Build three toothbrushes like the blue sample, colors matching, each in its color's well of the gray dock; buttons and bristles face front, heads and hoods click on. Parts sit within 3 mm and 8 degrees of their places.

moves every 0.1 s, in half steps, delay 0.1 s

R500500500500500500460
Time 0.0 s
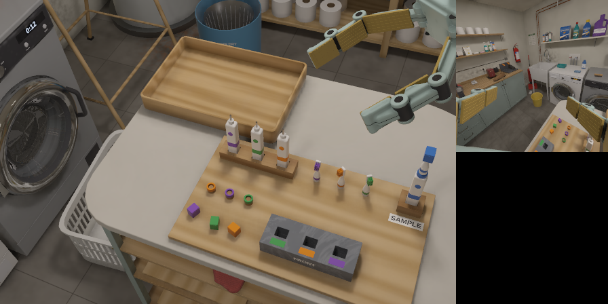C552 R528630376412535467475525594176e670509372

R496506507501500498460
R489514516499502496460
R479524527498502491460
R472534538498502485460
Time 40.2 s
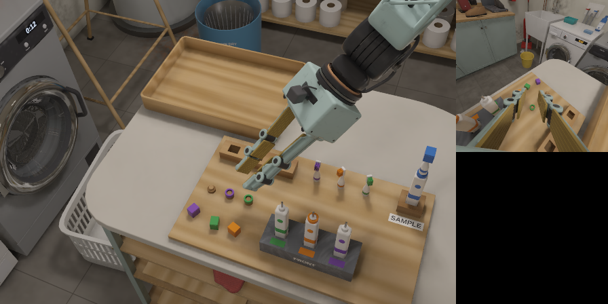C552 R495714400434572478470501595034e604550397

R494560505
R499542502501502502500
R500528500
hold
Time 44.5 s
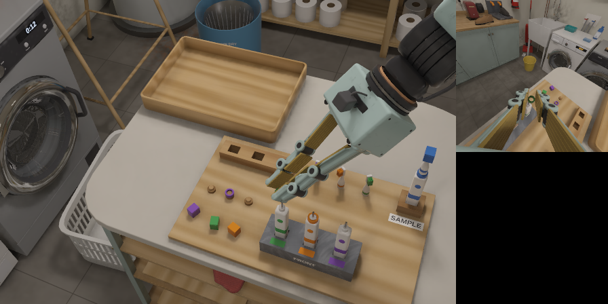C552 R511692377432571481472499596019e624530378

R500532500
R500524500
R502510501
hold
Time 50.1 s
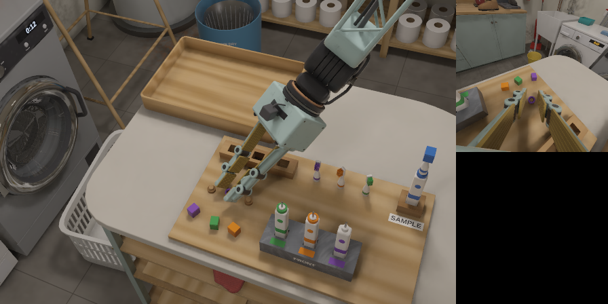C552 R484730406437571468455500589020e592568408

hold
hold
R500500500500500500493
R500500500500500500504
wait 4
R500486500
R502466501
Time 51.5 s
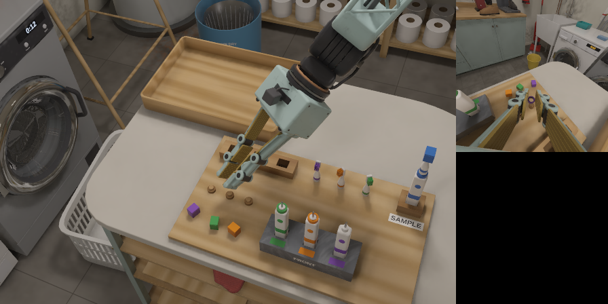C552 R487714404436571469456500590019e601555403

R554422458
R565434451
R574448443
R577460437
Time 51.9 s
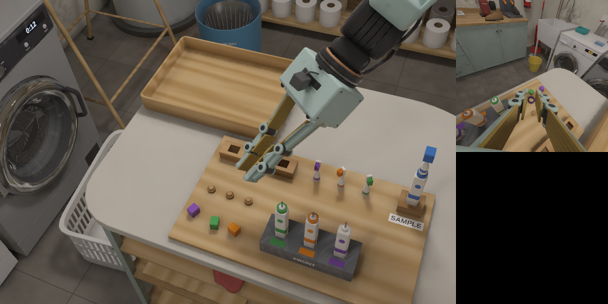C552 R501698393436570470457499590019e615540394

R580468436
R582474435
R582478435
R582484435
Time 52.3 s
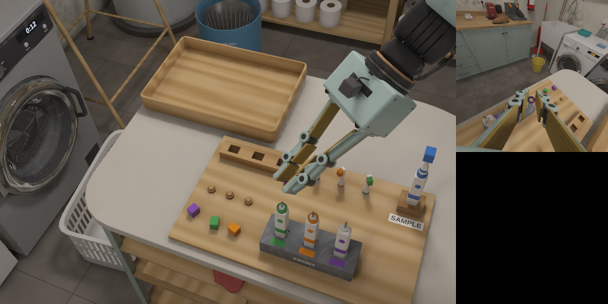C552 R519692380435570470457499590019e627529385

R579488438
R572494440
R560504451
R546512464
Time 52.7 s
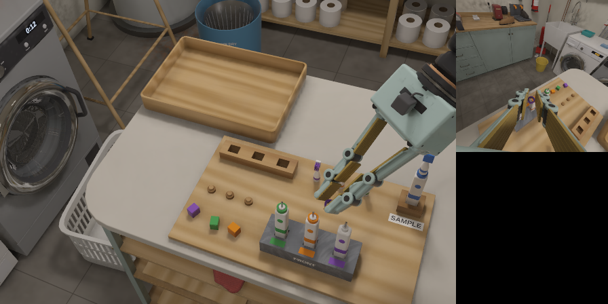C552 R535690368436570470457499590019e636523378

R528524477
R512534487
R501534496
R500526500
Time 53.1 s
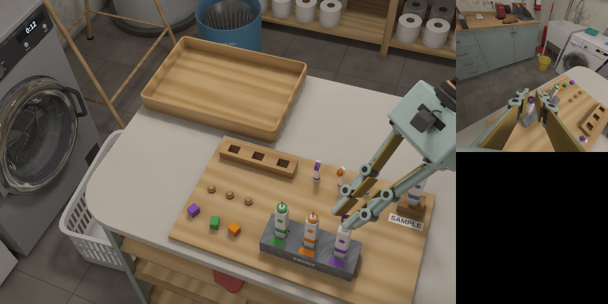C552 R539696364437571468455500589019e631525379

R502514501
hold
hold
hold
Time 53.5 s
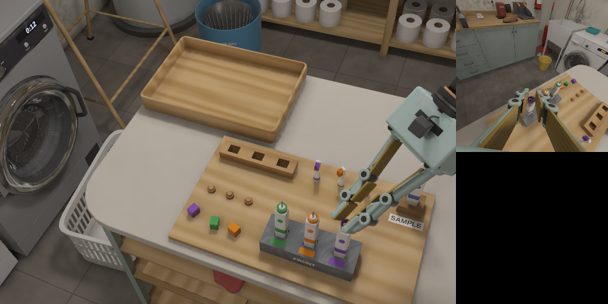C552 R539698364437571468455500589019e630526379

hold
R500502500
R499504502
R498506501
R500508500
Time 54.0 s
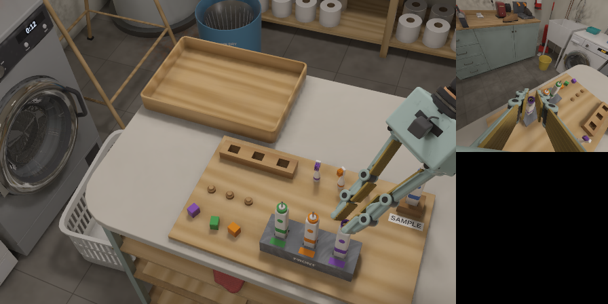C552 R539698365437571468455500589019e629527380

R500510500
R500510500
R500508500
R500508500
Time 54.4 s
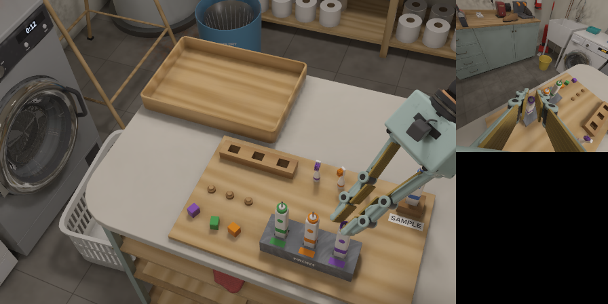C552 R539700365437571468455500589019e627528380

hold
hold
hold
hold
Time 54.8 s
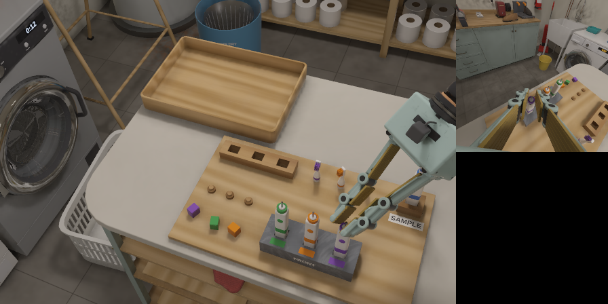C552 R539701365437571468455500589019e626529381

R500500500500500500513
hold
hold
hold
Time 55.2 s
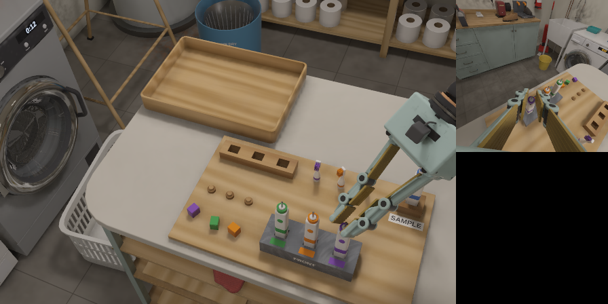C552 R539701365437571468455500589032e626529381

hold
hold
R500484500
R503468503500498500504
R511458518500494500500
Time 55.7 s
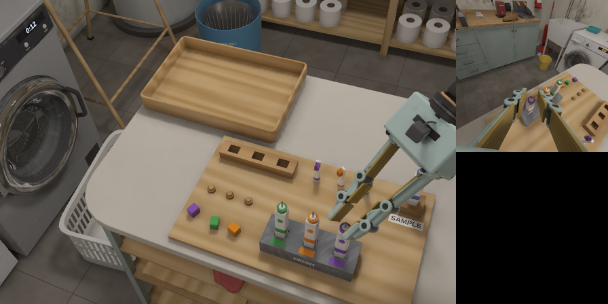C552 R539699365437571468455500589032e630526380

R516460536500492500500
R528470559500486500500
R539486579500482500500
R543504592498480499500
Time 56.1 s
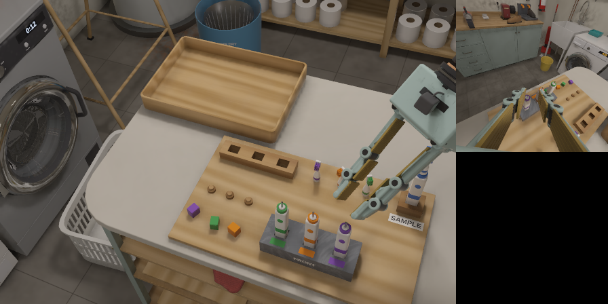C552 R544691374439571464448499585036e639523388

R545518593498478499500
R543532592500476500500
R541546585501476498500
R534560567501480498500
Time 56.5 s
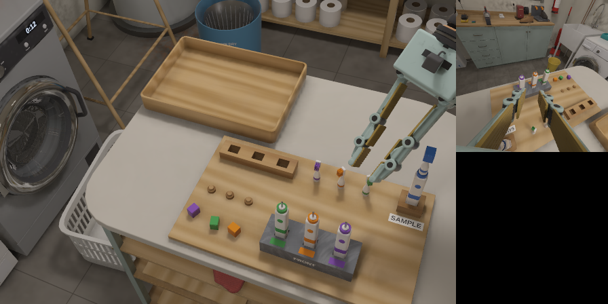C552 R554695395446570453434499575036e638530408

R525568549501484498500
R514566529501490498500
R506558514502494499500
R503542505
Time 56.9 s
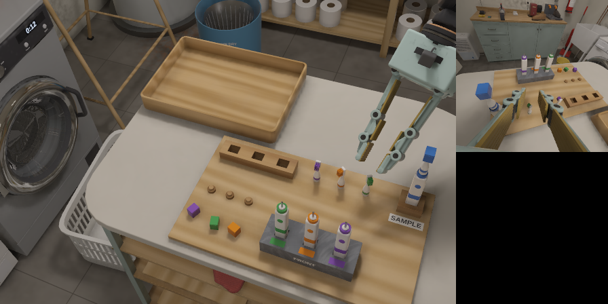C552 R558709404452570447426501568036e630541422

R501526502502500499500
R502512501
hold
hold
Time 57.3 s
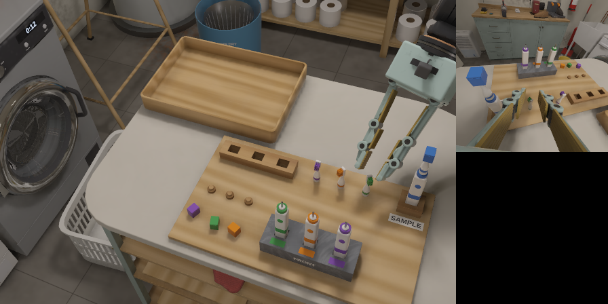C552 R559714405452570447426500567036e628543424

hold
R498514501500494500500
R498532501500490500500
R498550501500492500500
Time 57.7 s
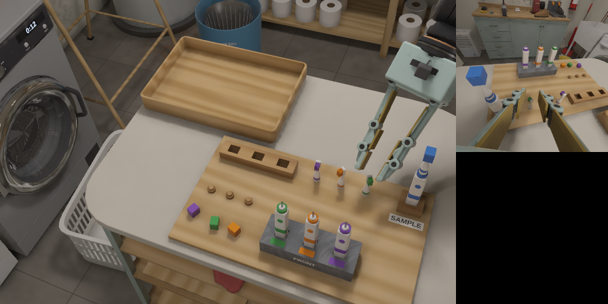C552 R558716405454571446424500565036e626546426

R502556499500494500500
R499554502
R499546502
R502530501
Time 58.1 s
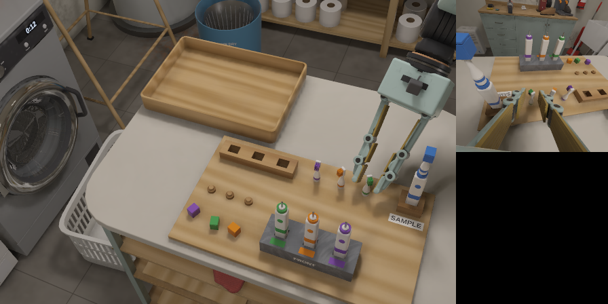C552 R558728405456570444421500562036e619556432

R502520501
hold
hold
hold
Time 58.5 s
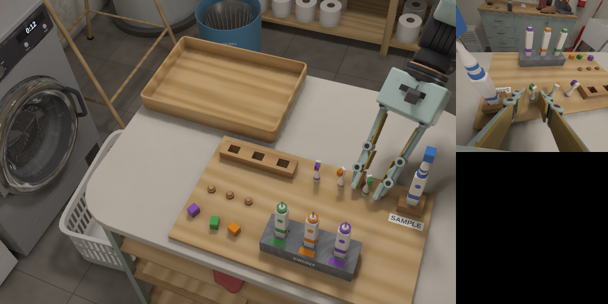C552 R559732405456570444422500562036e618558433

R500500500500500500471
hold
hold
hold
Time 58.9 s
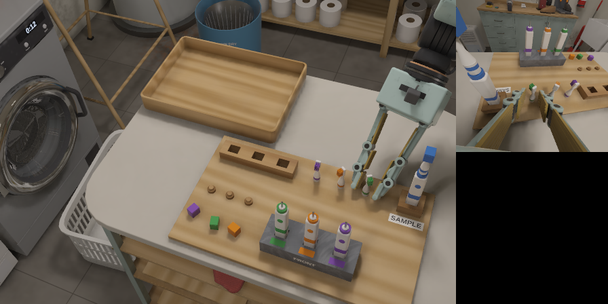C552 R559732405456571444422500562026e618558433

hold
hold
hold
hold
R500484500
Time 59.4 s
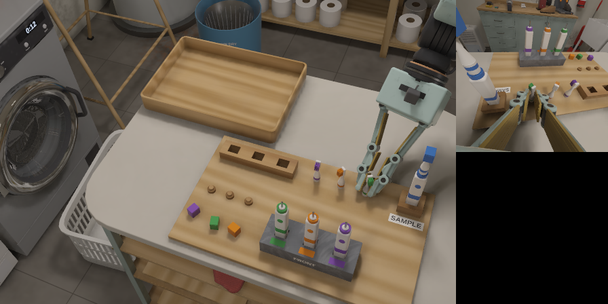C552 R558732405456571445422500562014e618558433

R499466498
R490446493501504498500
R477432487500510500500
R459424475500516500500
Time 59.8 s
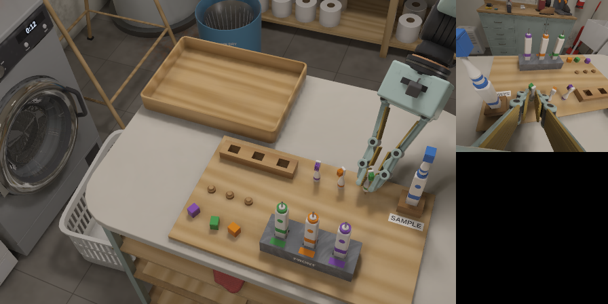C552 R557723404455571446423500564014e623548426

R442426464499522502500
R432434457499524502500
R428438455499528502500
R421442456499530502500
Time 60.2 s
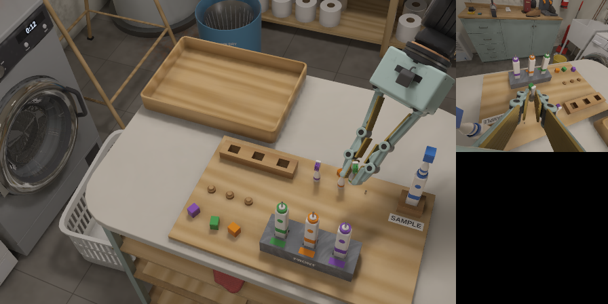C552 R544707396447572454435501576014e626536407

R420446453501530504500
R420450453501528504500
R422452454501526504500
R427462459499522502500
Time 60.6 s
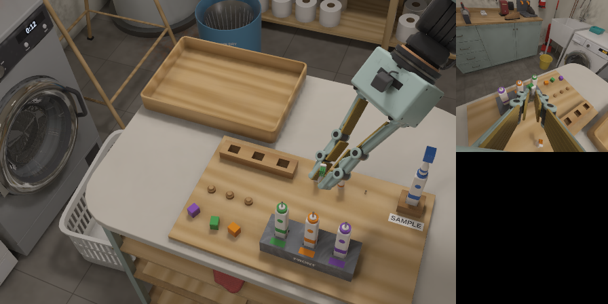C552 R527696385439572467452500588014e628530389

R436472462499516502500
R448486470499512504500
R461498478499508504500
R478512489
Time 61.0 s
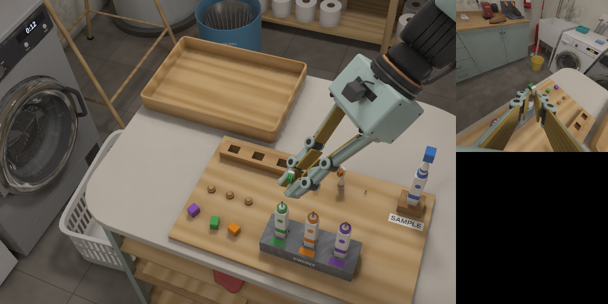C552 R514691378435571474463500593014e626529381

R492518498
R499512502
hold
R500502500
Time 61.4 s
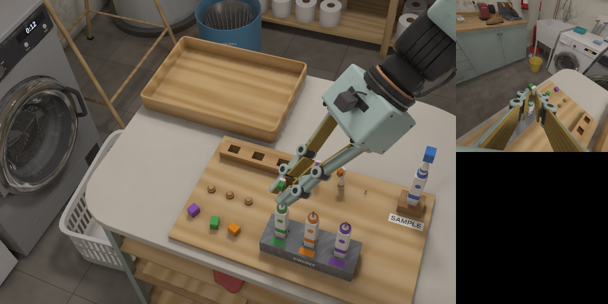C552 R512693377434570474463500593014e623531381

hold
hold
R500502500
R500504500
R500506500
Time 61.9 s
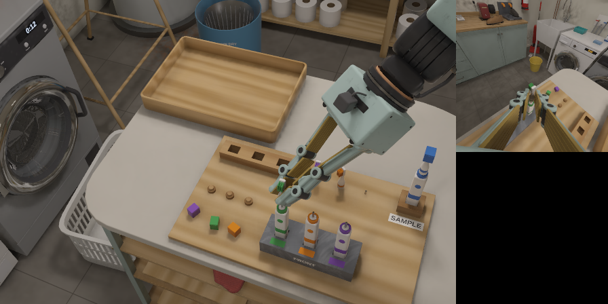C552 R512694377434571474463500593014e623531381

R500508500
R500508500
R500506500
hold
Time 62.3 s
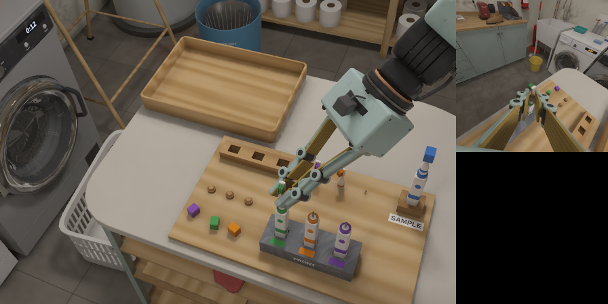C552 R512695377434571474463500593014e621532382

R500502500
hold
hold
R500506500
R500512500
